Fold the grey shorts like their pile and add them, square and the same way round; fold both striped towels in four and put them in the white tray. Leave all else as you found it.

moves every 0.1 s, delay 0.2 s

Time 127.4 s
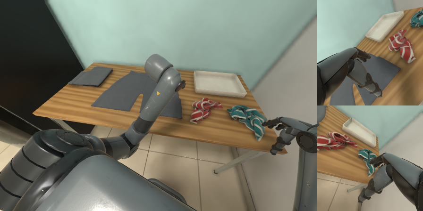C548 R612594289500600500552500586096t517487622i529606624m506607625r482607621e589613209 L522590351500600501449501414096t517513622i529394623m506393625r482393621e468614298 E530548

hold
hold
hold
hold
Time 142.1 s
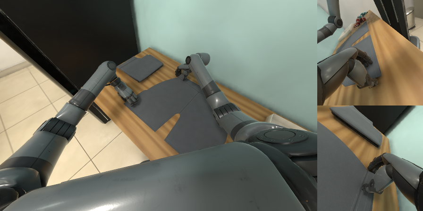C558 R544641406501600499439501579050t517513624i527580625m506580625r484581621e571599301 L451640348504600498416505554050t516486623i527421625m506420624r484419621e410590280 E488558

Rt500505500i500495500m500495500r500495500 L500502499501500502500t500495500i500505500m500505500r500505500
R501502499m500495500 L501502499
R501502498t500505500i500495500m500495500r500495500 L501502499500500501500t500495500i500505500m500505500r500505500
R501502498t500505500i500495500m500495500r500495500 L501502499t500496500i500505500m500505500r500505500
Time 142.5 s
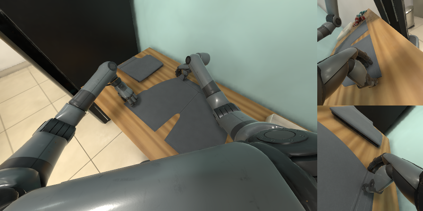C558 R544641406501600499439501579044t517515624i526576625m506576625r485577621e572599301 L452641348502600499416502554043t517483623i526423625m506424624r485423621e410590280 E488558

R502502499i500495500m500495500r500495500 L501502499i500505500m500505500r500505500
R502503499t500505500i500495500m500495500r500495500 L501502499t500497500i499505500m500505500r500505500
R502503498t500505500i500495500m500495500r500495500 L502502499t500496500i499506500m500505500r500505500
R502502498t500505500i500495500m500495500r500495500 L502502499i499506500m500505500r500505500
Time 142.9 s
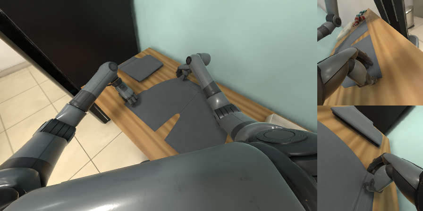C558 R545641405501600499439501579035t517518624i526570625m506570625r485571621e572599301 L452640347502600499416502554035t517479623i526428625m506429624r485429621e410590280 E488558

R502503498t500505500i500495500m500495500r500494500 L502502499t500496500i499506500m500505500r500505500
R502503498t500505500i500495500m500495500r500495500 L502502499t500496500i499506500m500505500r500505500
R502503498t500505500i499495500m500495500r500494500 L501502499t500496500i499507499m500505500r500505500
R502503498t500506500i499494500m500495500r501494500 L501502499t500496500i499507499m500505500r500505500
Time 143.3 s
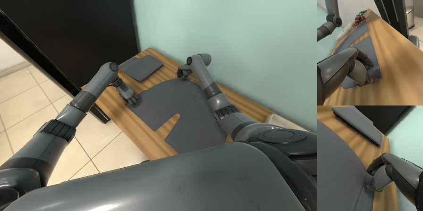C558 R545641404501600499439501579025t516523624i525565625m506564625r486565621e573600300 L454640346502600499416502554025t517475623i525433625m506434625r486435621e410591279 E488558

R502503498t500506500i499494500m500494500r501494500 L502502499t500496500i499507499m500505500r500505500
R502503498t500506500i499494500m500494500r501494500 L502502499t500495500m500505500r500505500
R502503499t500506500i499493500m500494500r501494500 L501502499t500495500i500505500m500505500r500505500
R502503499t500507500i499493500m500494500r501494500 L501502499t500495500i500505500m500505500r500505500
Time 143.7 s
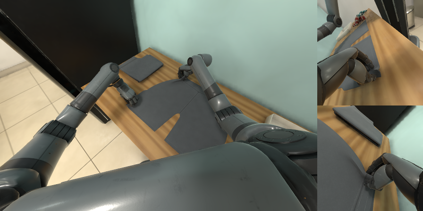C558 R546641403501600499439501579015t516527624i525559625m506559625r486559621e574600299 L455640346502600499416502554016t517472624i525439625m506439625r486440621e410591279 E488558

Rt500507499i499492499m500494499r501494499 L501502500t500495500i500505500m500505500r500506500
R501503499t500508499i499492498m500494499r501494499 Lt500495500i499506500m500505500r501506500
R501504500499500500500t500505499i500496499m500498499r500495500 Lt500494500i499506500m500506500r501506500
Rt502519494i499489496m500495498 Lt500494500i499507500m500506500r500505499
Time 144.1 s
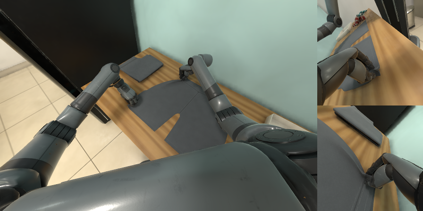C558 R546640403501600499439501579005t516531624i524553626m506552625r487552621e574601298 L455640345502600499416502554006t517467624i524444625m506444625r487447621e410592279 E488558

Rt504534486i498480491m500491495 Lt500493499i499507498m500507499
Rt506543478i498474487m500487493 Lm500501499
R500503500 Lt502480494i499511496m500506497
Lt505465485i498518492m500510495
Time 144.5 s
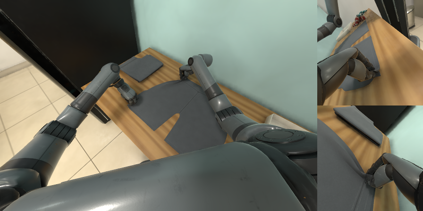C558 R546641403501600499439502579001t516534624i524551625m506552625r487548622e574600299 L456640345502600499416502554000t516466625i524449625m506449626r487451621e410592279 E488558

Rt507542478i498474487m500486493 Lt507455476i498525487m500514493
L499502500
R501501500i498474486 L499499500
R501499500500500500500t507543477i498474486m500485492r500499499 L499495499m500514492
R501495500 L500489499r500501500
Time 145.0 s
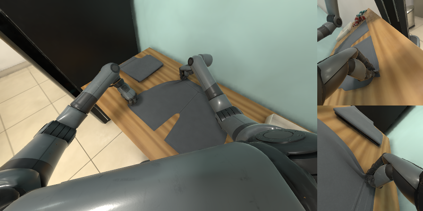C558 R546640403501600499439502579000t516534624i524550625m506552626r487548622e574600298 L456640345502600499416502554000t516463624i524450625m506449625r487451621e410591278 E488558

R501491500501500501500 L501483498500500501500
R501488500 L501481497
R502488499 L502480497501500501500
R502489500501500500500 L502480498e491491501
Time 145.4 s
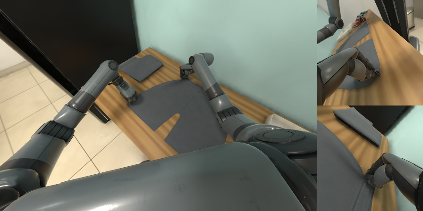C558 R547637402500600499439501579000t516535624i524551625m506552626r487548621e575600298 L456634344501600499416501554000t516463624i524450625m506449625r487452621e408590278 E488558

R502489499 L502481498500499500500e488487503
R502489499 L503481497e490489502
R502489498 L504481496
R502489498 L504481496
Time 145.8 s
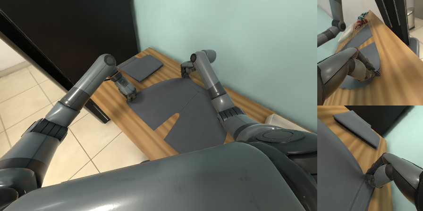C558 R548632402500600500439500579000t516535624i524551625m506552626r487548621e576600297 L457625343500600500415500553000t516463624i524450625m506449625r487452621e404586279 E488558

R503491498 L504483497e495492502
R502492498 L503487497e493489503
R502495498 L502491498e494491502
L501495499e497495501
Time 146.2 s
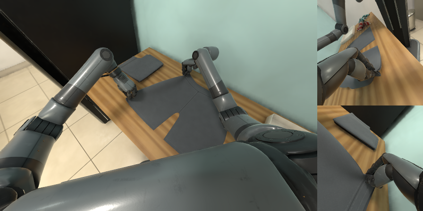C558 R548628401500600500439500579000t516535624i524551625m506552626r487548621e577599297 L459618341500600500415500553000t516463624i524450625m506449625r487452621e403584279 E488558

hold
hold
hold
hold
hold
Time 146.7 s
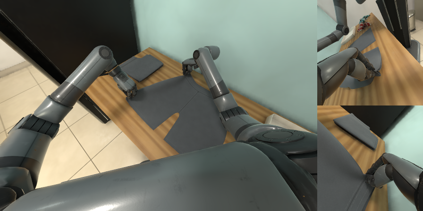C558 R549628401500600500439500579000t516535624i524551625m506552626r487548621e578599297 L459616341500600500415500553000t516463624i524450625m506449625r487452621e401581280 E488558

R500499500
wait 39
R500498500 L500497499
R501496499 L502493498
R502494498 L503489497
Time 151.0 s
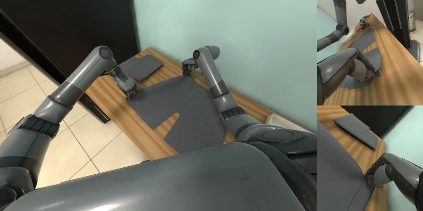C558 R549627401500600500439500579000t516535624i524551625m506552626r487548621e578599297 L459616341500600500415500553000t515463624i524450625m506449625r487452621e401581280 E488558

R503492497 L505485495500499500500
R505489496 L507481493
R506487495 L509478492
R506487494 L511476490e496491503
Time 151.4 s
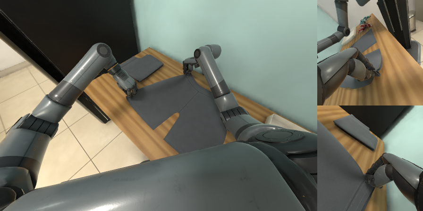C558 R550625400500600500439500579000t516535624i524551625m506552626r487548621e579599297 L461612339500600500415500553000t515463624i524450625m506449625r487452621e401581280 E488558

R508486493 L513475489e492483504
R509486492 L514475488e494484504
R509487492 L515475486
R509487492 L516476485500499499500
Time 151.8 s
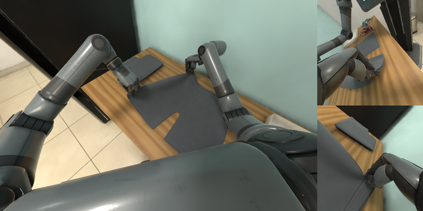C558 R552619397500600500439500579000t516535624i524551625m506552626r487548621e581599296 L465602335500600500415500552000t515463624i524450625m506449625r487452621e399576281 E488558

R510488491 L517478485
R510489490 L518479484
R511489490 L519480483
R512490490 L519482483
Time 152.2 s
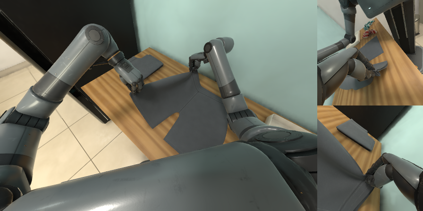C558 R556614394500600500439500579000t516535624i524551625m506552626r487548621e584598294 L472592329500600501414500552000t515463624i524450625m506449625r487452621e398573282 E488558

R512491490 L520483482499499500500
R512491490 L521484481
R512492489 L521486481
R512493489 L521488480
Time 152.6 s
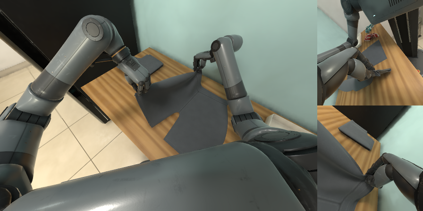C558 R562609389500600501439499579000t516535624i524551625m506552626r487548621e589598290 L482583320500600500414500551000t515463624i524450625m506449625r487452621e401571286 E488558

R513494489 L522489480
R513495488 L522490480
R513495488 L522492480
R513496488 L523494479
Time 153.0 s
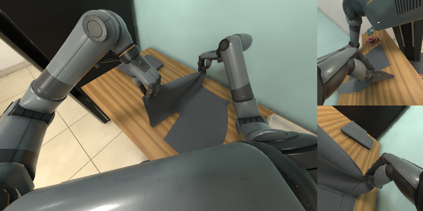C558 R567606384500600500439500579000t516535624i524551625m506552626r487548621e591599287 L490578312500600500414500551000t515463624i524450625m506449625r487452621e403570288 E488558

R513497488 L524495479500499499500
R513499489 L522496479
R513500489e502504492 L522498479
R512500489 L521500481
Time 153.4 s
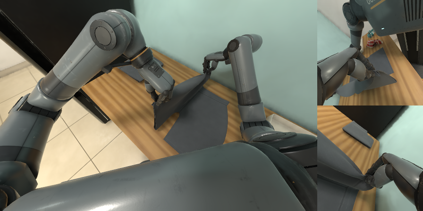C558 R573605379500600501439500579000t516535624i524551625m506552626r487548621e594599283 L501576303500600500414500550000t515463624i524450625m506449625r487452621e408570291 E488558

R511500490 L520501482
R510500491 L517501485
R508500493 L513501488
R505501495 L509501491
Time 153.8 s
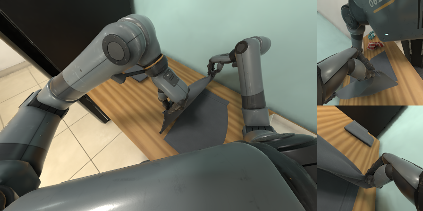C558 R578605374500600500439500579000t516535624i524551625m506552626r487548621e595600279 L510575295500600500413500550000t515463624i524450625m506449625r487452621e414569294 E488558

R502500497 L505501495500499500500
R501500499 L502500498
hold
hold
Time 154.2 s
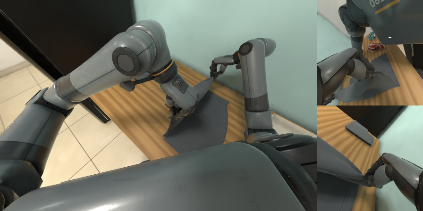C558 R580605372500600500439500579000t516535624i524551625m506552626r487548621e596601277 L514576291500600500413500549000t515463624i524450625m506449625r487452621e416569296 E488558

hold
hold
hold
hold
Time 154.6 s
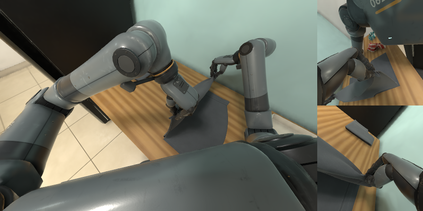C558 R581605372500600500439500579000t516535624i524551625m506552626r487548621e596601277 L514576290500600500413500549000t515463624i524450625m506449625r487452621e416569296 E488558

hold
hold
hold
hold
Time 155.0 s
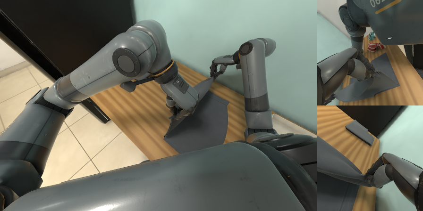C558 R581605372500600500439500579000t516535624i524551625m506552626r487548621e596601277 L514576290500600500413500549000t515463624i524450625m506449625r487452621e416569296 E488558

hold
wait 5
R499500502 L499500501 B498500500
R499500504 L499500503 B496500500
R499499504 L499499505 B495500500
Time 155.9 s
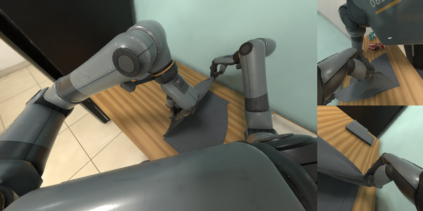C558 R581605372500600500439500579000t516535624i524551625m506552626r487548621e596601277 L514576290500600500413500549000t515463624i524450625m506449625r487452621e416569296 E488558

R499499506 L498499506 B494500500
R498499508 L498500507 B492500500
R498500509 L498500509 B490500500
R498499509 L498499510 B489500500
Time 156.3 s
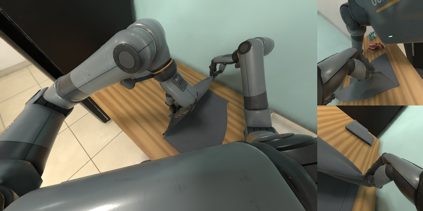C558 R580605374500600500439500579000t516535624i524551625m506552626r487548621e596600279 L514576293500600500413500549000t515463624i524450625m506449625r487452621e416569296 E488558

R498499511 L497499511 B489500500
R497500512 L497500511 B488500500
R497500513 L497501513 B486500500
R497499514 L497500514 B485500500
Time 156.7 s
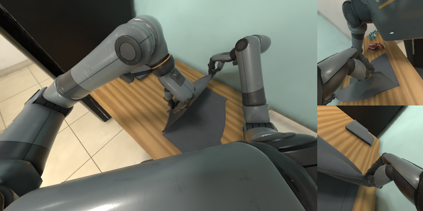C558 R579605379500600500439500579000t516535624i524551625m506552626r487548621e595598283 L513576297500600500413500549000t515463624i524450625m506449625r487452621e416568296 E488558

R497499514 L497499514 B485500500
R497499514 L496499514 B485500500
R497500515 L496500515 B484500500
R496500516 L496500516 B484500500
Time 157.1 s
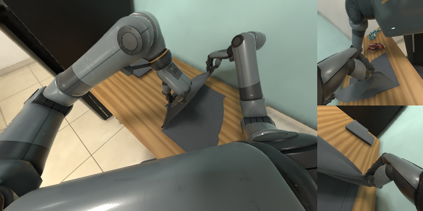C558 R578605386500600500439500579000t516535624i524551625m506552626r487548621e593596288 L511576304500600500413500549000t515463624i524450625m506449625r487452621e416568296 E488558

R496499516 L497500515 B484500500
R496499515 L497500515 B484500500
R497500515 L496500515 B484500500
R497500515 L496499515 B484500500
